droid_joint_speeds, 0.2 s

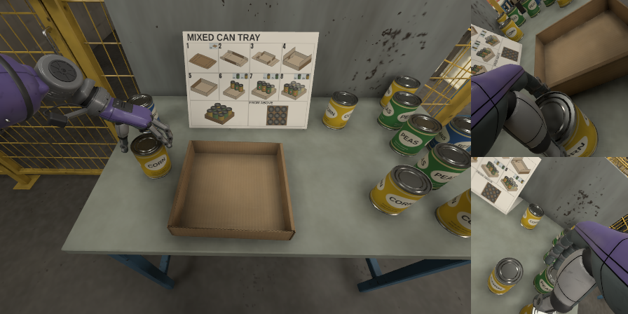R joints 115 110 -68 123 94 -75 13, 338 -440 1157, 0 0 -100, 100 1 0, 47, tips 15 16 124, 21 78 125, 4 78 125, -12 78 121. L joints 113 57 -109 82 -50 53 111, 519 243 952, 0 0 -100, -23 97 0, 96, tips 15 10 124, 24 -104 125, 6 -105 126, -10 -40 66. Torso joints 467. Base. Head 1 50. Camera 146 1 1351, 64 1 -77, 1 -100 0

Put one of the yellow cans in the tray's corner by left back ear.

[0.00, 0.00, 0.00, 0.00, 0.00, 0.00, 0.00, 0.50, 0.000, 0.000, 0.000, 0.000, 0.000, 0.000, 0.000, 0.000, 0.000, 0.000, 0.000, 0.000, 0.00, 0.00, 0.00, 0.00, 0.00, 0.00, 0.00, 0.16, 0.000, -0.055, 0.005, 0.000, 0.060, 0.003, 0.000, 0.049, 0.000, 0.000, 0.000, 0.000, 0.000, 0.000, 0.000, 0.00, 0.00, 0.00]
